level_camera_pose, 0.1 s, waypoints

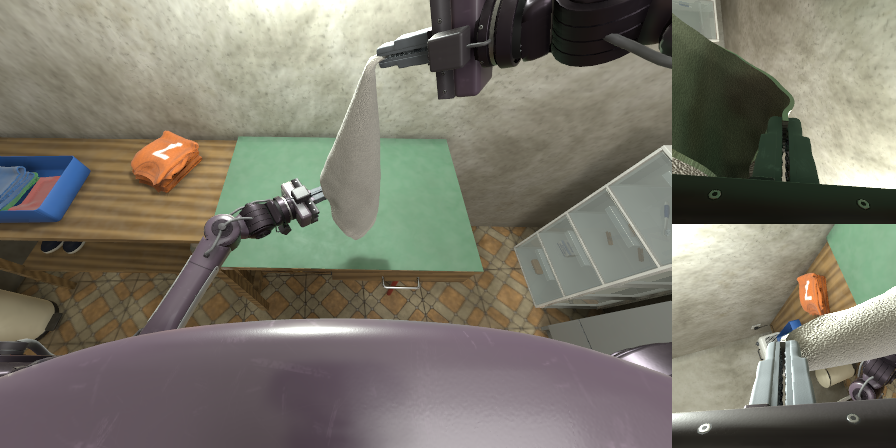R 71 181 367, -71 45 54, 34 89 -28, 3. L -9 522 404, 84 11 53, -53 -10 84, 3. Base. Head 0 60. Camera 759, 0 87 50, 100 0 0
R518545342429545554534589472003 L498630351584511553447490584003 B500500500 E500500

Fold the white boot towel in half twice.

R518545343420543542537590478000 L494629351583513554447489584000 E505498
